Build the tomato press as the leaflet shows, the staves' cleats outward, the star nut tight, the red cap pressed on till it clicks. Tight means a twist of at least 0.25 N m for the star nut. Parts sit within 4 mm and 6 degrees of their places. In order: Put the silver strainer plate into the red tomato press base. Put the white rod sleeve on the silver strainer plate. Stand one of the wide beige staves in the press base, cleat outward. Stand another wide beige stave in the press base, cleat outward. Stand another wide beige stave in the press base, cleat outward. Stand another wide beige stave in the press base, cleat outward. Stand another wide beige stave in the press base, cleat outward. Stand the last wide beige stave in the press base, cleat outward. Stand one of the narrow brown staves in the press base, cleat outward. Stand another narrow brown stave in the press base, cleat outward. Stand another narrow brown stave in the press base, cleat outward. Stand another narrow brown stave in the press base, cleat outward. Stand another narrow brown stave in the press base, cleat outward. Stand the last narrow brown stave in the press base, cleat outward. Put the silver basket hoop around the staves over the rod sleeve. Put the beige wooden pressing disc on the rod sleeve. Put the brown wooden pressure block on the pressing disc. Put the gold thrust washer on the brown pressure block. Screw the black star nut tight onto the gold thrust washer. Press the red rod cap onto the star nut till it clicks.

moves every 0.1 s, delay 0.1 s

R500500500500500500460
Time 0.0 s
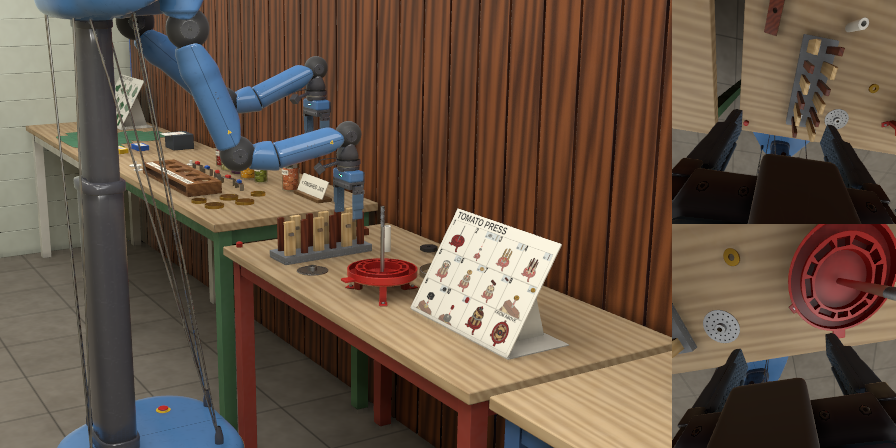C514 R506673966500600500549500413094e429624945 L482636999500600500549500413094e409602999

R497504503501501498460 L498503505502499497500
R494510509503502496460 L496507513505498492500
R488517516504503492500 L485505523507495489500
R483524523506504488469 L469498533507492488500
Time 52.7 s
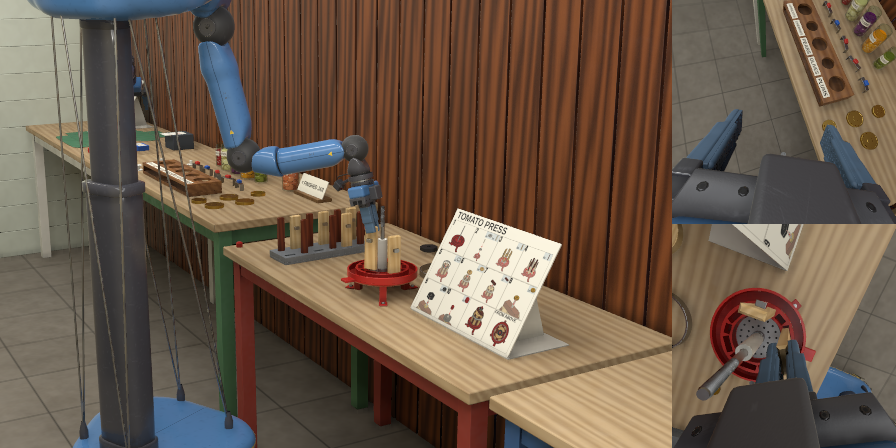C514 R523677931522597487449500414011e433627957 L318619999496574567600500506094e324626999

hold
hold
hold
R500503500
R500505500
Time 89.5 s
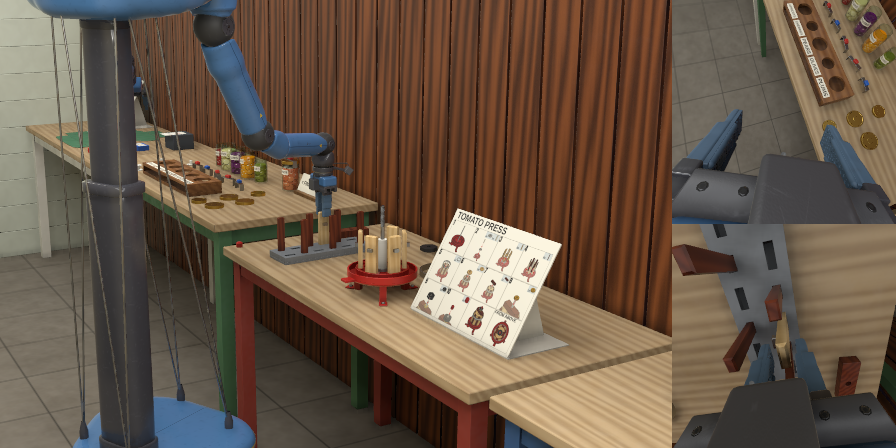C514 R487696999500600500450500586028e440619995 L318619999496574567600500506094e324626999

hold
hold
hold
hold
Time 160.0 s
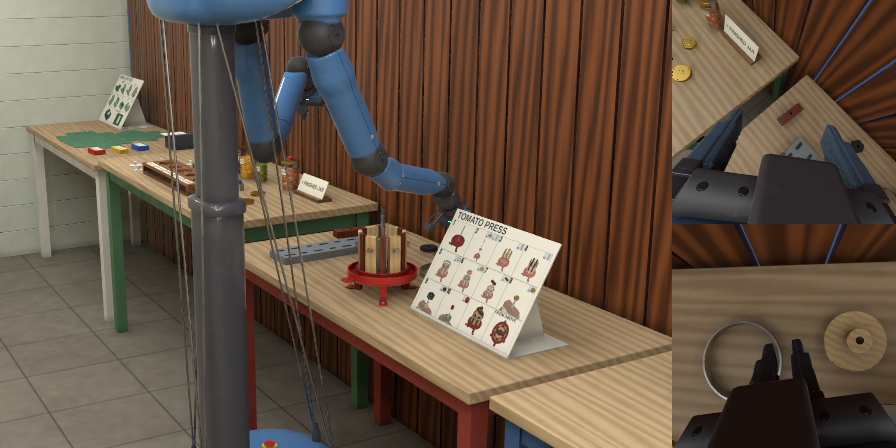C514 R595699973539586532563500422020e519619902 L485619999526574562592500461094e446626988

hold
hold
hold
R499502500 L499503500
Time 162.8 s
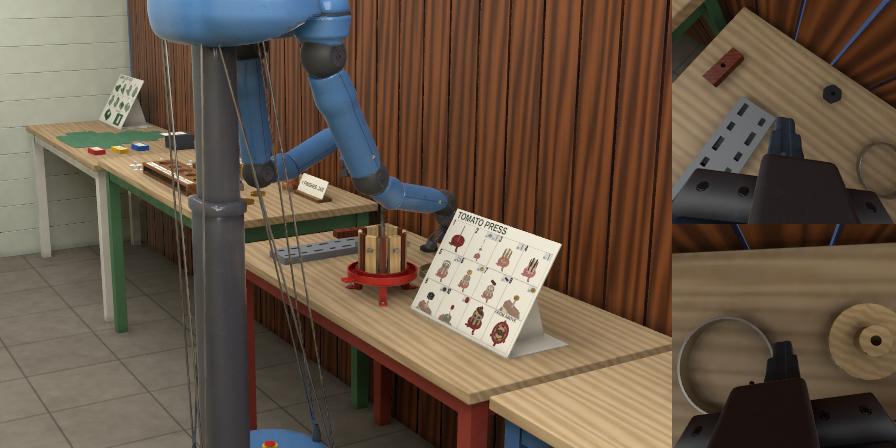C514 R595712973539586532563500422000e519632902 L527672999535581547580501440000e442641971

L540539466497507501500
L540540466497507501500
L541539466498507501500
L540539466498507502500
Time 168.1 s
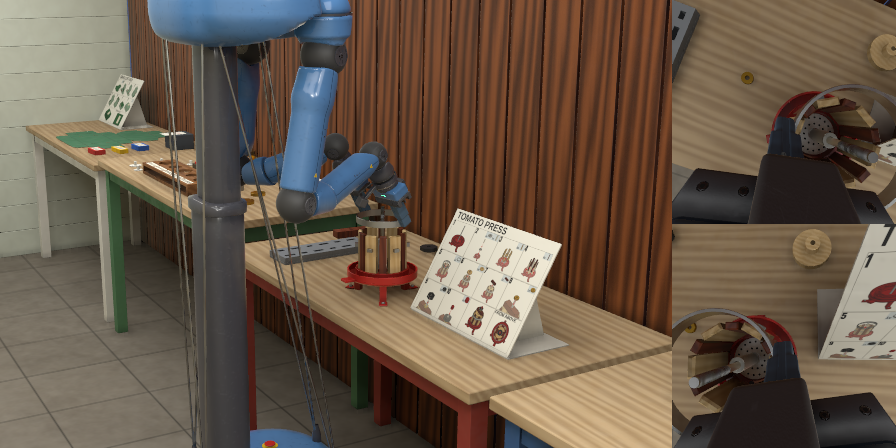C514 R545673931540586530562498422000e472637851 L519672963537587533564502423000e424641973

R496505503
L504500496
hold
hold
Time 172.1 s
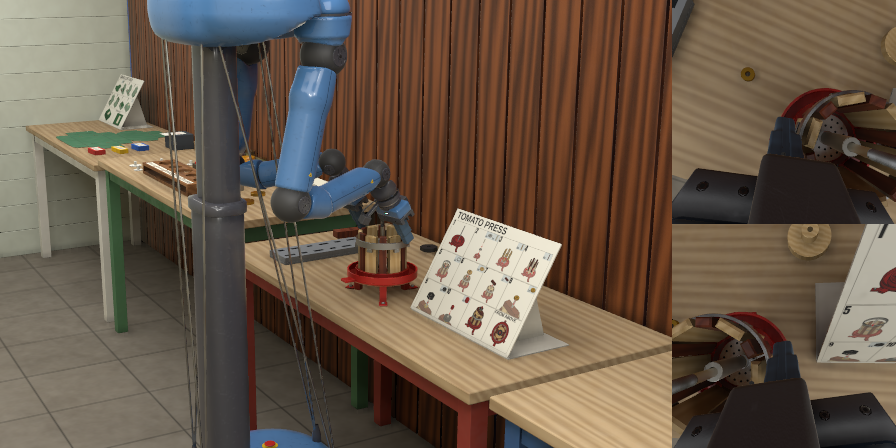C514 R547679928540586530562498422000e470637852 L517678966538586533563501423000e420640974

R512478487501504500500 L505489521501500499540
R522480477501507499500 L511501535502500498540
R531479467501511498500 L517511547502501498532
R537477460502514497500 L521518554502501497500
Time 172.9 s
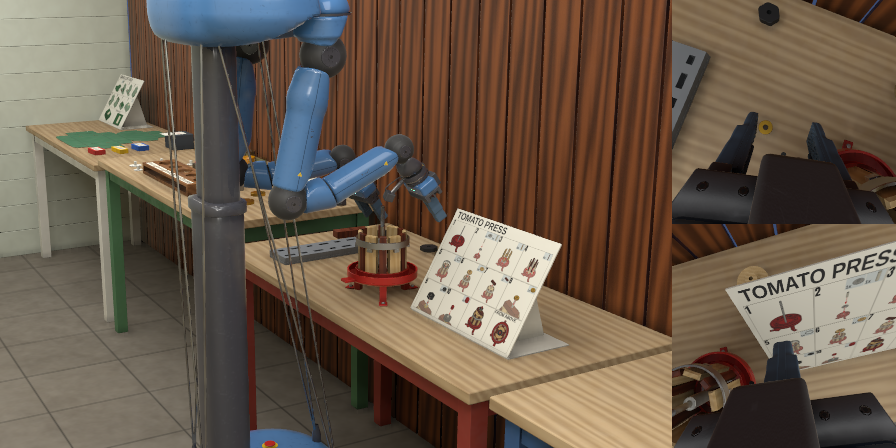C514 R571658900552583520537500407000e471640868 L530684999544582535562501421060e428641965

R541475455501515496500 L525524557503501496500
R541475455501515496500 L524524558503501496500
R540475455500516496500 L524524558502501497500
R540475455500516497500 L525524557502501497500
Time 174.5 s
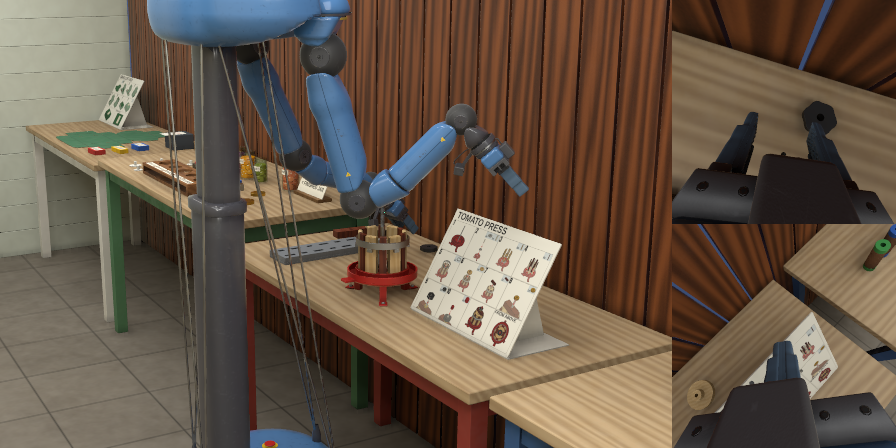C514 R611632854566574490485500401000e512639870 L557708999555574540559500419060e467633992

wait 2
B500501498
B499502491
B497505480
B496508470
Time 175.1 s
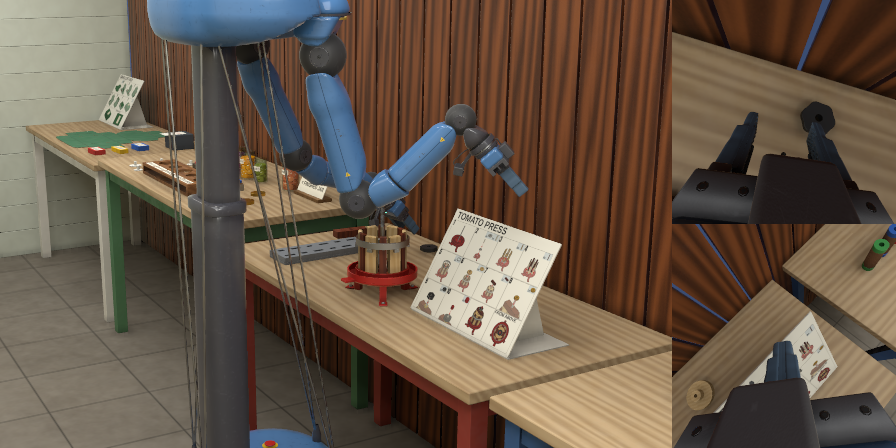C514 R610632851566575489483500401000e509639868 L559708999556574538557500418060e469633992

B495511461
B495513452
L499500500 B494515444
B493517437
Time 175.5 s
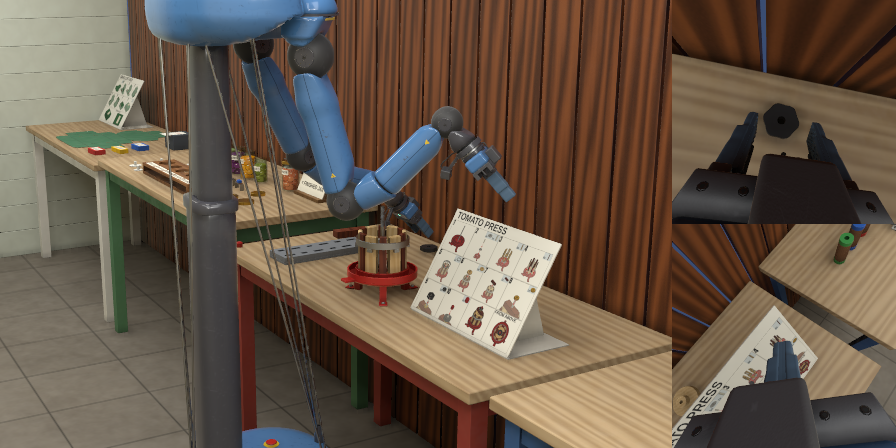C514 R596632834564574481470500404000e498639864 L573708999560574531546500411060e475633991

B492519432
B492520427
L499500500500500499500 B492521424
B491521422
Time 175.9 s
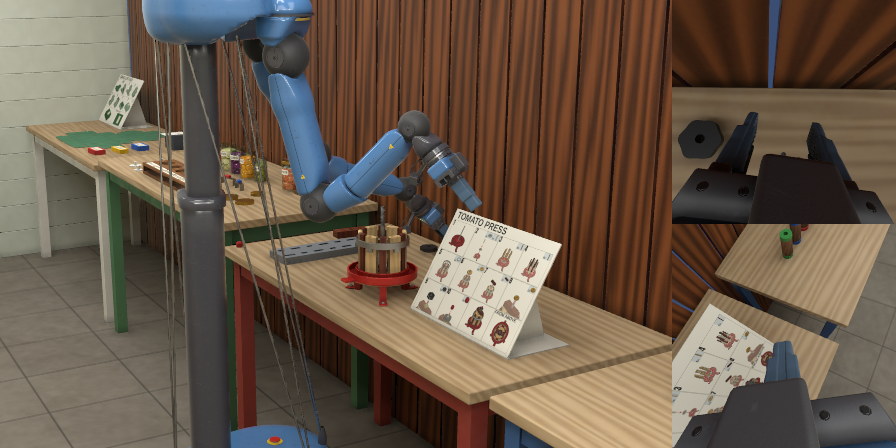C514 R569632810558575467451500413000e479639860 L592708999566574517526500403060e485633989

B491522421
B492521423
B492521425
B492519428
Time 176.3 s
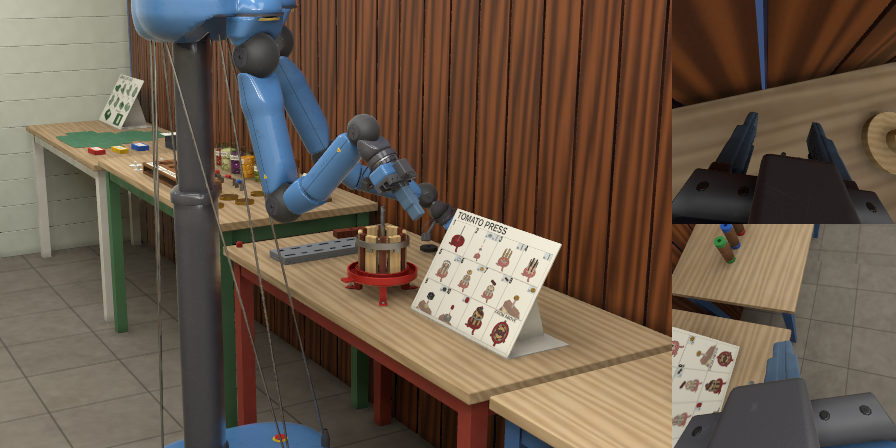C514 R534632790549574454431501427000e459639860 L607708991568573501502499400060e495633984

B493518433
B494516440
B494514447
L501501500 B494512455
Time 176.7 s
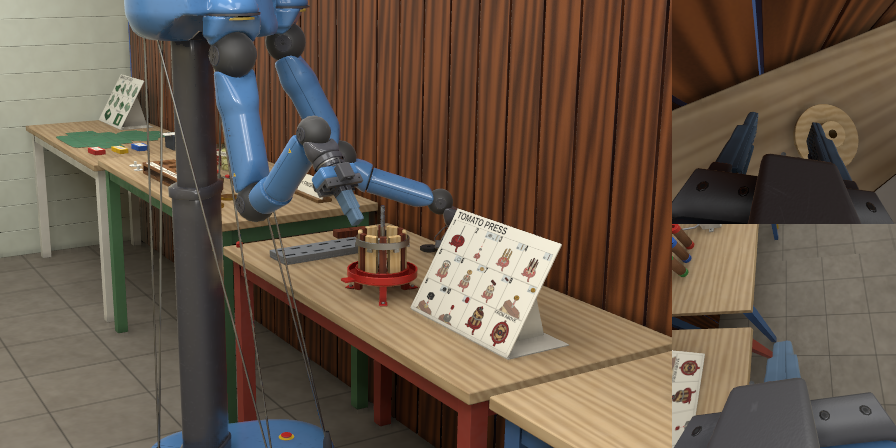C514 R502632780539574446418500442000e443639864 L613708963567573487482499402060e502633979

B495510464
B497507474
B498504484
B499502493
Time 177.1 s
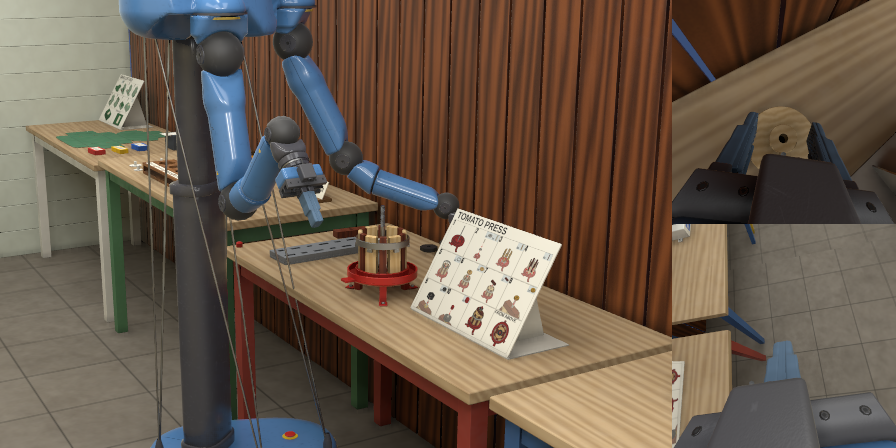C514 R485631778533574442413500451000e436639866 L615708949565573481472499404060e505633976

hold
hold
hold
hold
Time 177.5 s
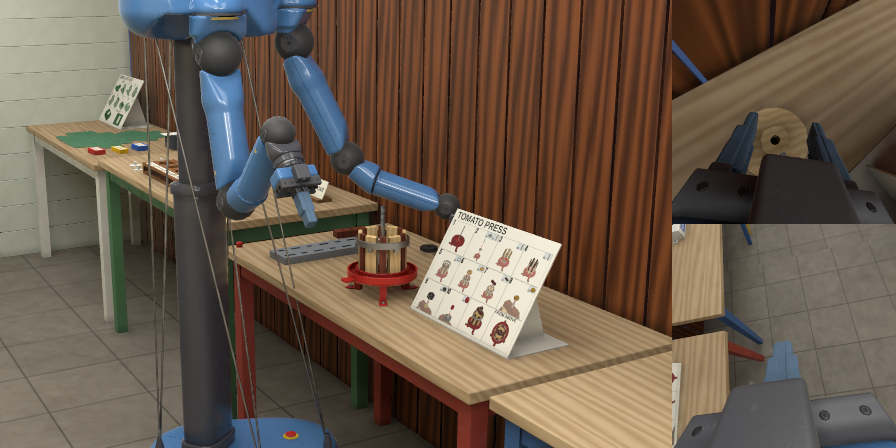C514 R484632778533575442413500452000e436639866 L615708948565573480472499404060e505633976

L499496504
L499492507500499500500
L499497506
L499505503
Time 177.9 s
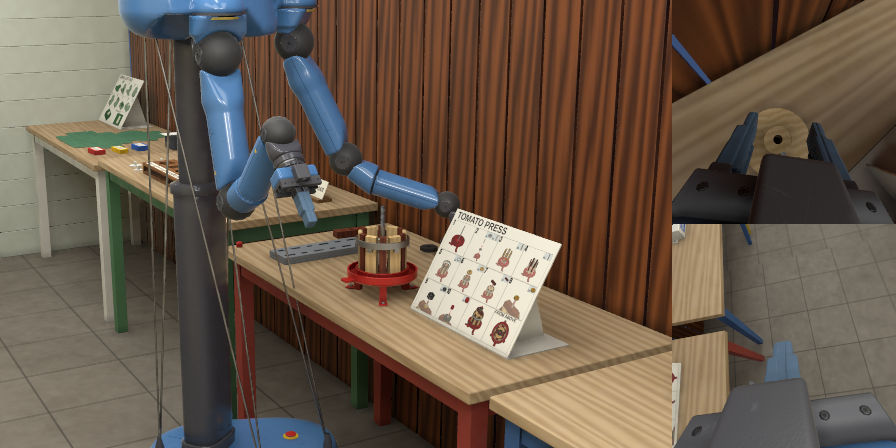C514 R484632778533574442413500452000e436639866 L615706949565573481473499404060e503634977

L500506501
hold
hold
hold
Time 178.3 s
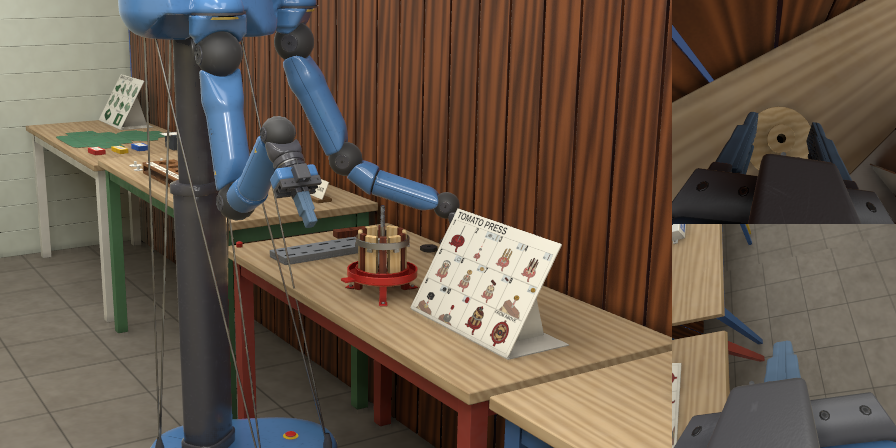C514 R484632778533574442413500452000e436639866 L615708950565573481473499404060e504634977

L499507499501500499500
L499514499
L500519499
L501521499
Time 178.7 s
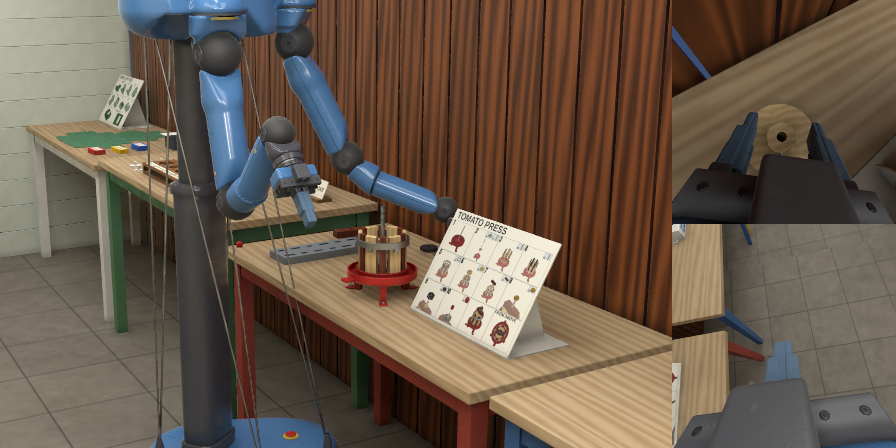C514 R484632778533574442413500452000e436639866 L614713949566573482473500404060e507632976

L500517499
L500510500
L499505500
hold
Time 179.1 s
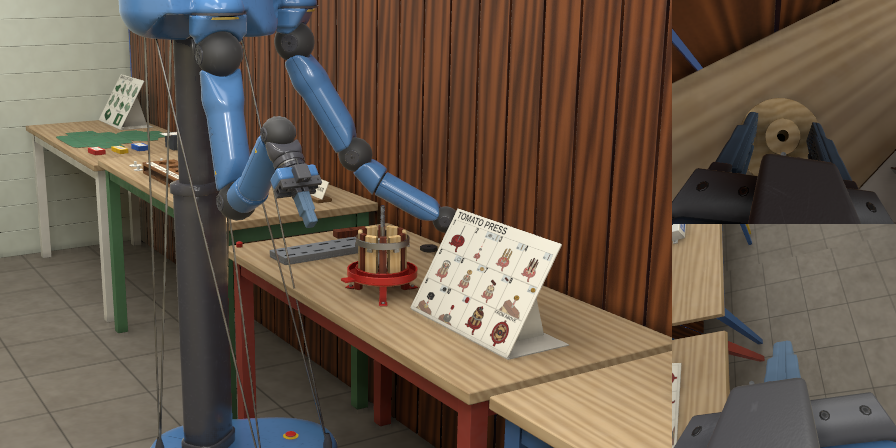C514 R484632778533574442413500452000e436639866 L615718949566573482473501404060e511630975

hold
hold
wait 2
L501501500
hold
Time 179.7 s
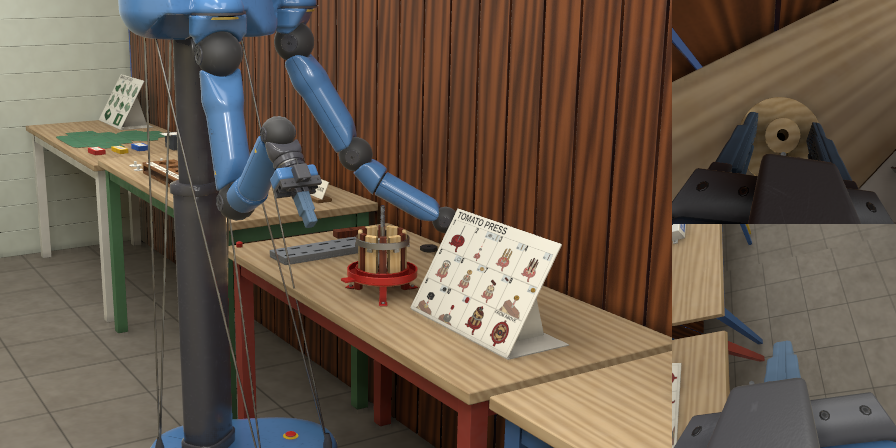C514 R484632778533574442413500452000e436639866 L614718949566573482473500404060e512630975

L500501500
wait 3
L500500500500500500460
L500500500500500500460
L500501500500500500460
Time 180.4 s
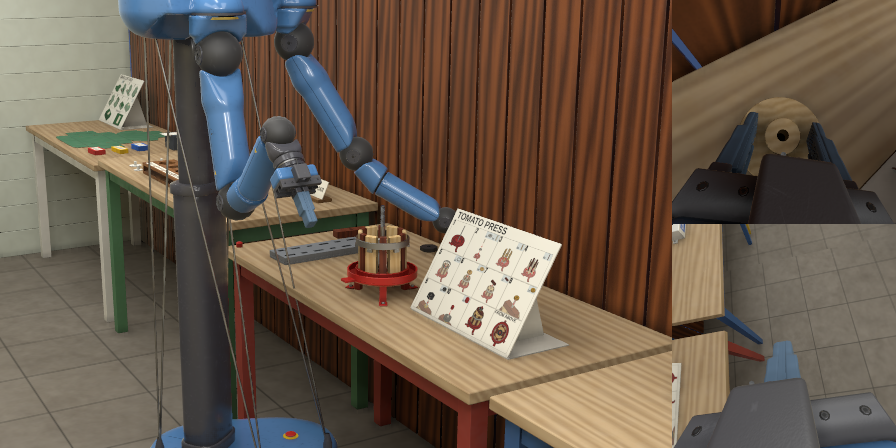C514 R484632778533574442413500452000e436639866 L615718949566573482473500404060e512630975

hold
L500500500500500500460
L500500500500500500463
hold
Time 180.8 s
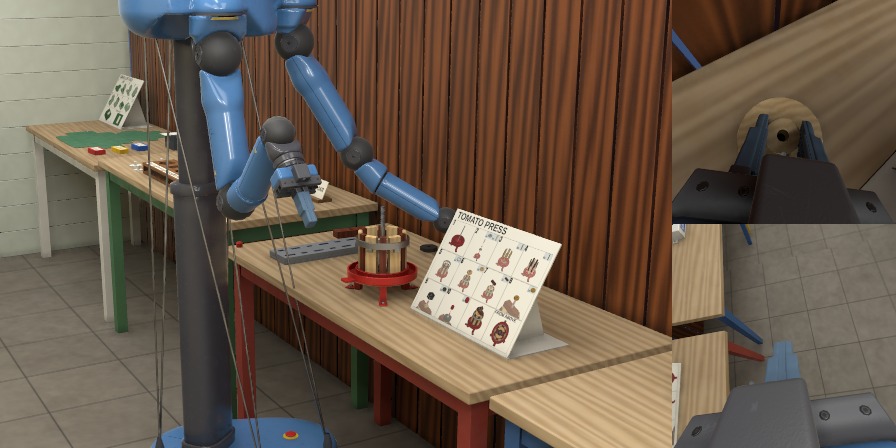C514 R484632778533574442413500452000e436639866 L615718949566573482473500404036e512630975

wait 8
L499499500
hold
hold
hold
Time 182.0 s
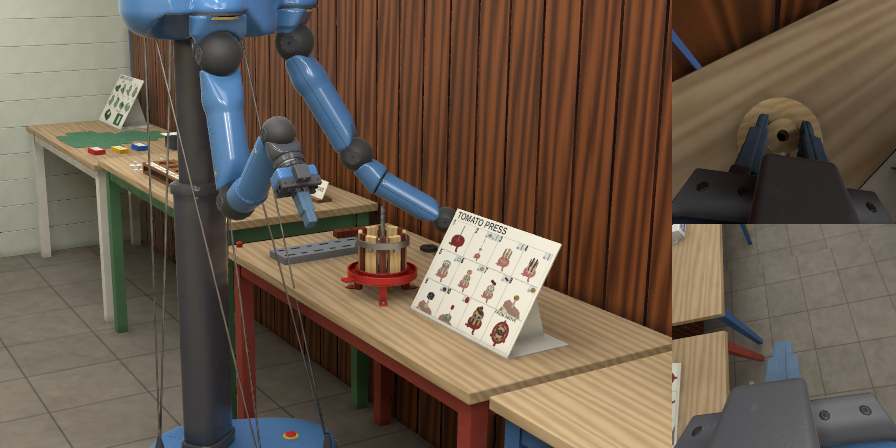C514 R484632778533574442413500452000e436639866 L614718949566573482473500404036e511630975

L500490500
L498478500500499501500
L491469500500498501500
L483464500500496501500
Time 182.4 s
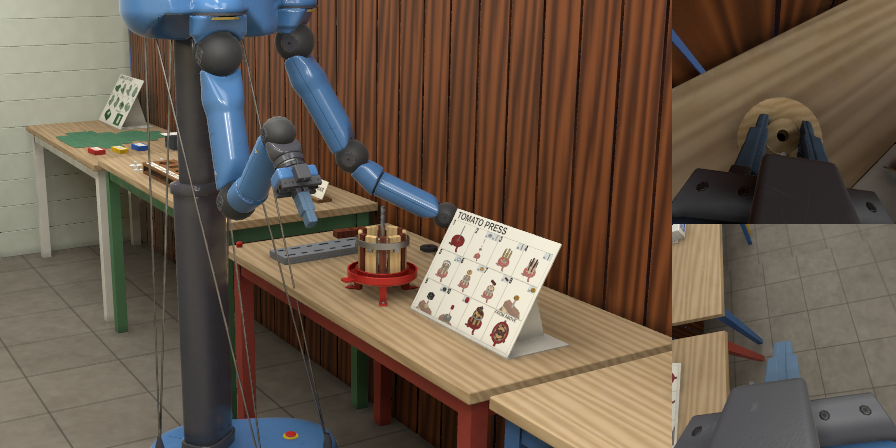C514 R485632778533575442413500452000e436639866 L614712949565574482474500404036e503634976

L474459499501493502500
L468455498501492503500
L464454498501491504500
L462455497500491503500
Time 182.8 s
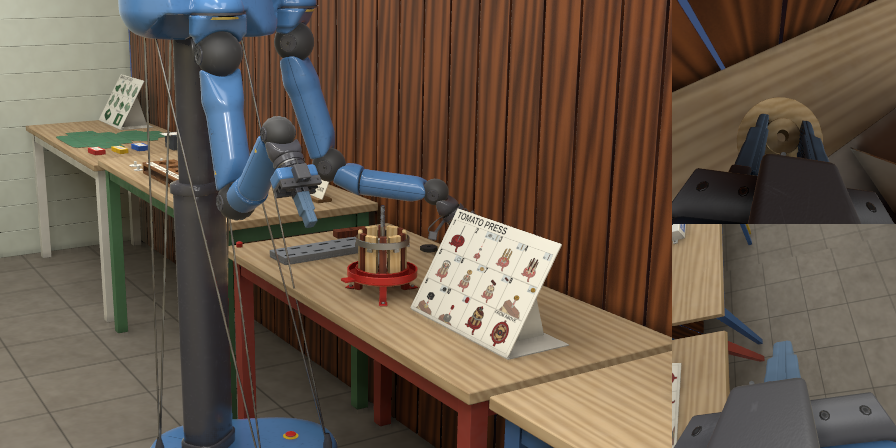C514 R484632778533574442413500452000e436639866 L601693949564576490484501401036e486640979

L461457497500491503500
L460457497500491503500
L460459497500491502500
L460463497500492501500
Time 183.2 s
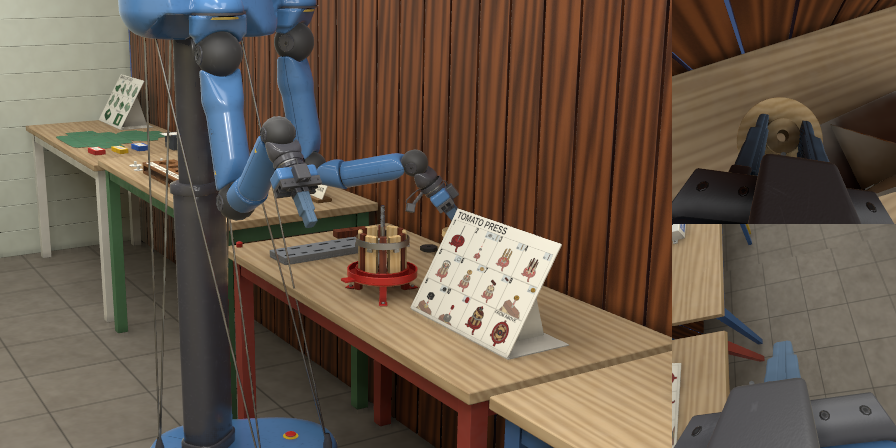C514 R484632778533574442413500452000e436639866 L584673948561579499497500400036e475641982

L459465497500492500500
L457466497500492499500
L453467496501493498500
L450469496501493498500
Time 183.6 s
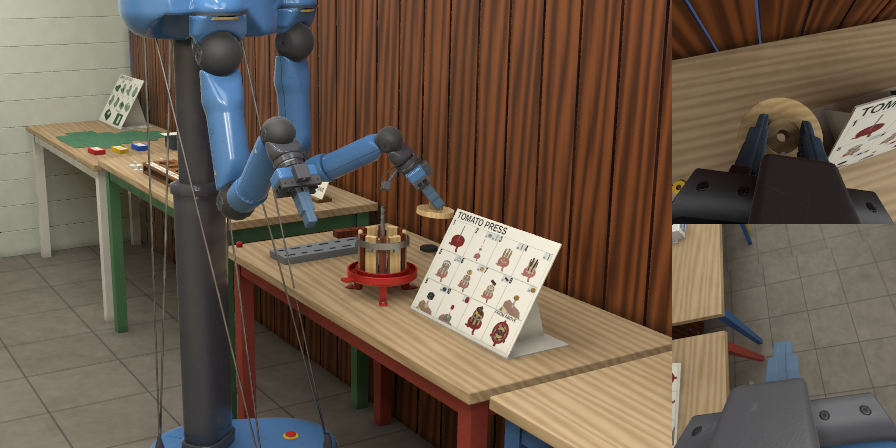C514 R484632778533574442413500452000e436639866 L565657947561579506510500400036e466642986

L450475497500493497500
L452483497500493496500
L456493496501494496500
L461502496501495496500
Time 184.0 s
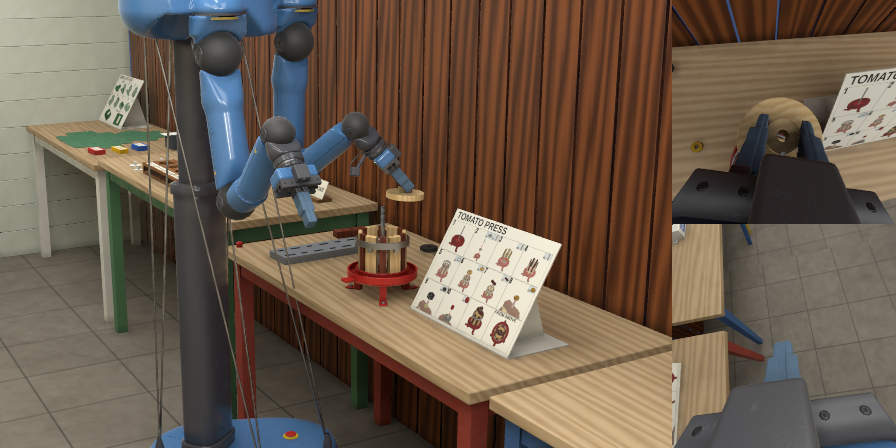C514 R484632778533574442413500452000e436639866 L543647946564575513520500402036e461641995

L473509498501497497500
L485513498501498499500
L493510499
L498504499500500500500
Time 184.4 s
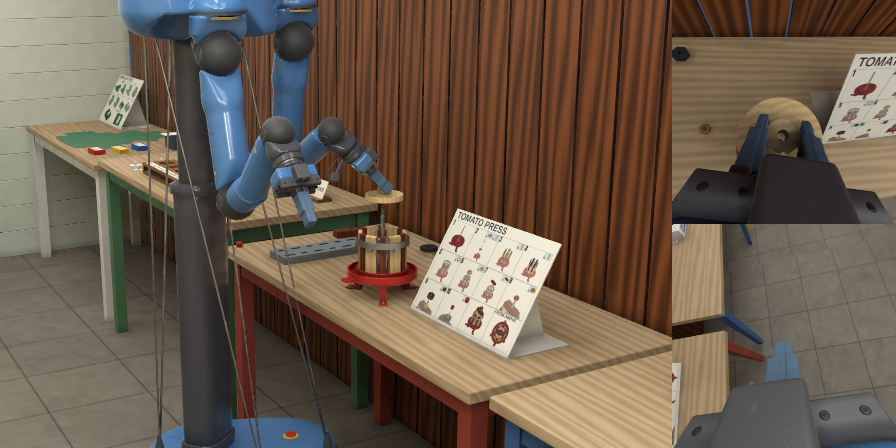C514 R484632778533574442413500452000e436639866 L532651946566573518525501403036e460640999

hold
hold
hold
L500502499
L500504499
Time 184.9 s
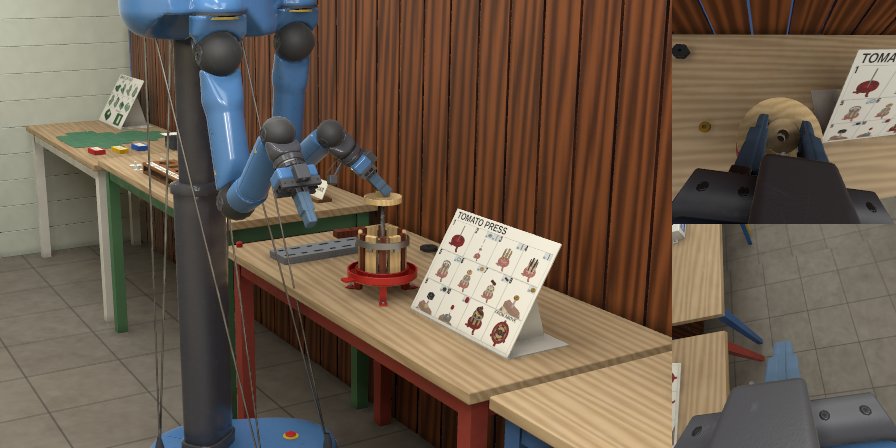C514 R484632778533574442413500452000e436639866 L532651946566573517525501403036e460640999

L500505499
L500506500
L500506500
L499505500
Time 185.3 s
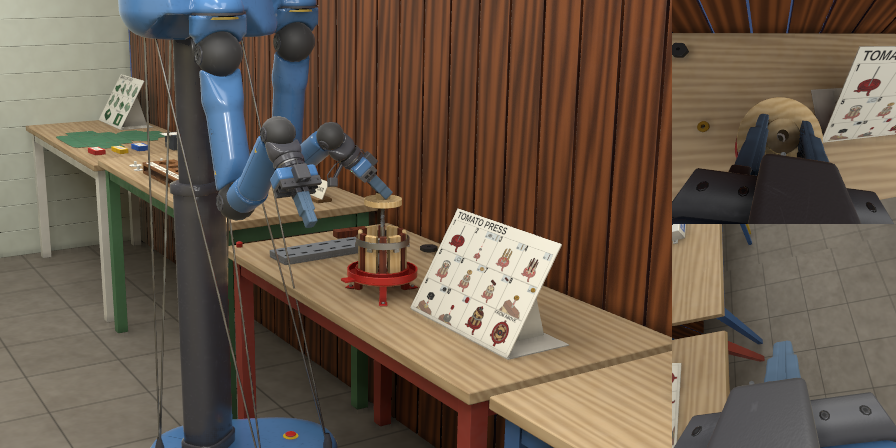C514 R484632778533574442413500452000e436639866 L532654945566573517525501403036e459640999

L499505500
L500505500
hold
hold
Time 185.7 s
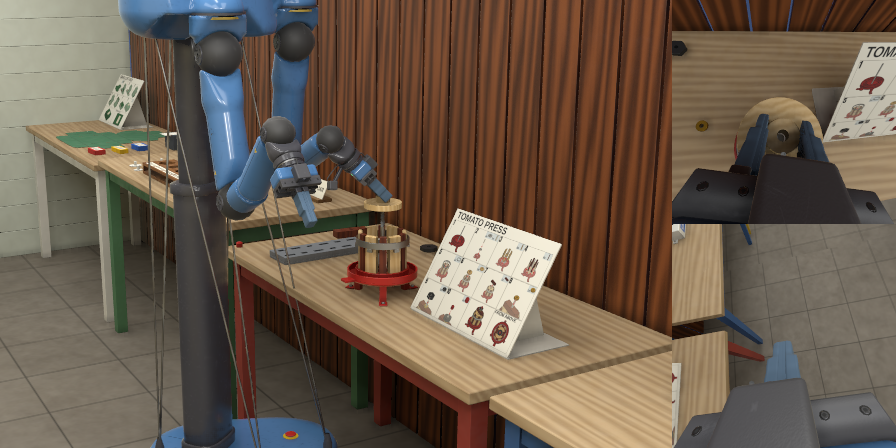C514 R484632778533574442413500452000e436639866 L532655945566573517525501403036e459640999

hold
L499508500
L499515500
L500518501
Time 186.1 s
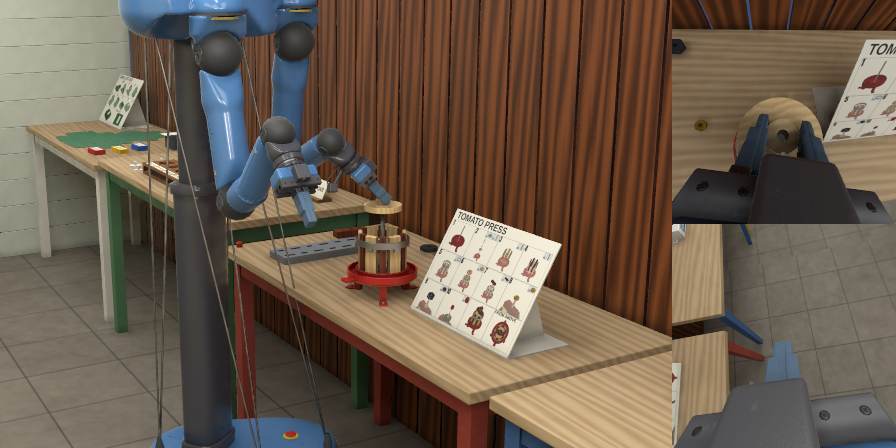C514 R484632778533574442413500452000e436639866 L532659945566573518525501403036e458639999

L500518500
L500518500
L500517500
L500517500
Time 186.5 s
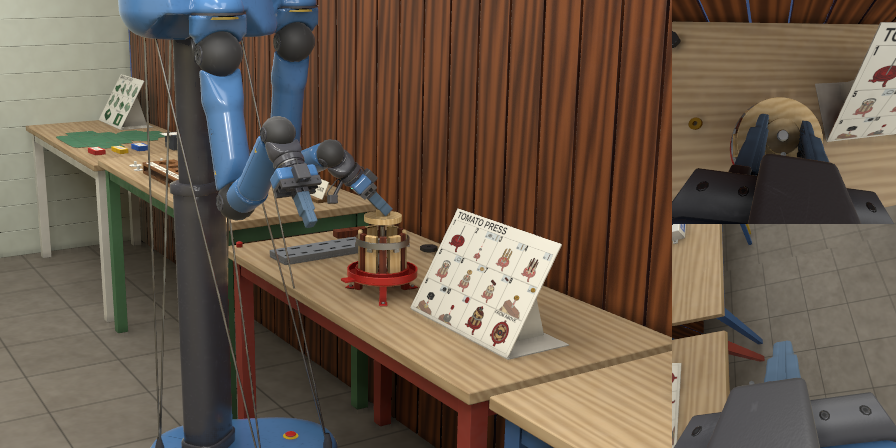C514 R484632778533574442413500452000e436639866 L532667945566573517525501403036e457639999

L499518500
L499518500
L500517500
L500514500
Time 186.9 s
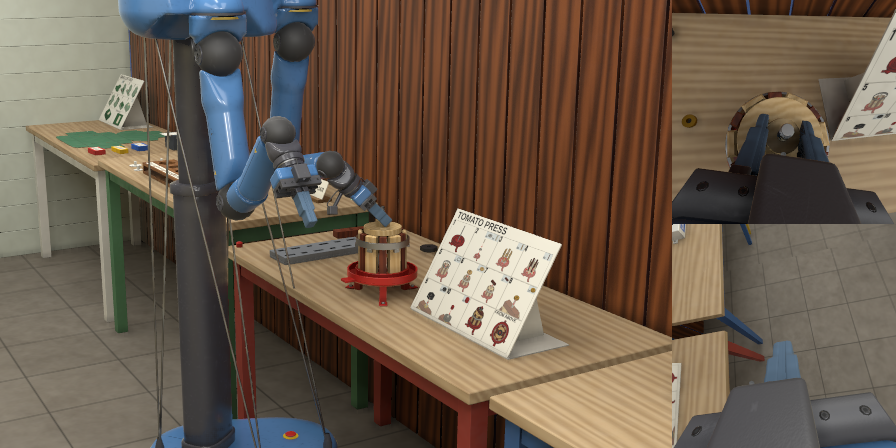C514 R484632778533574442413500452000e436639866 L532674945566573518525501403036e457639999

L500510500
L499506500
hold
hold
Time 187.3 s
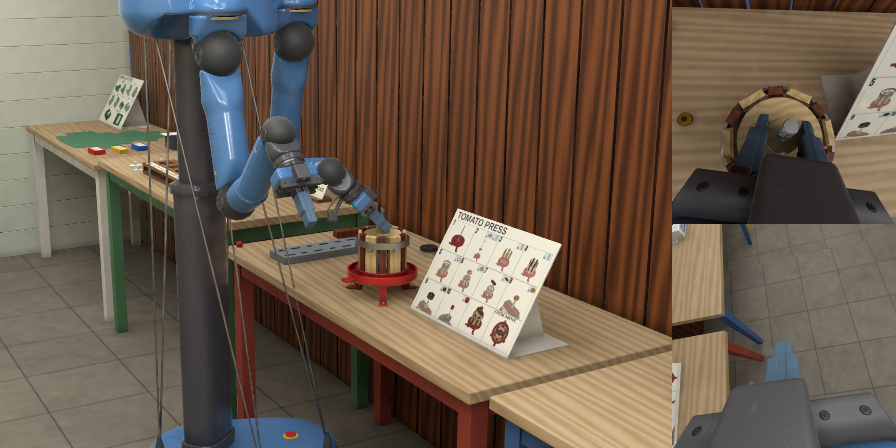C514 R484632778533574442413500452000e436639866 L532677945566573517525501403036e457638999

hold
L500501501
L501502501
L501503500
L500503500
L500503500
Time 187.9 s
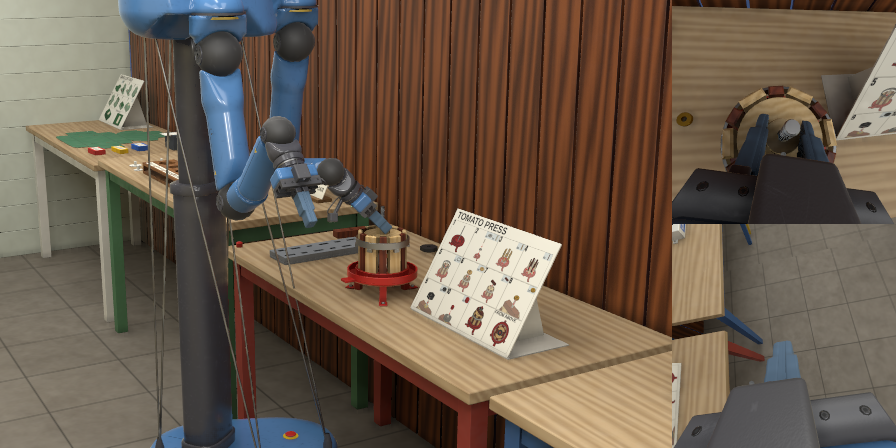C514 R484632778533574442413500452000e436639866 L532678945566573517525501403036e457638999

hold
L500500500
hold
hold
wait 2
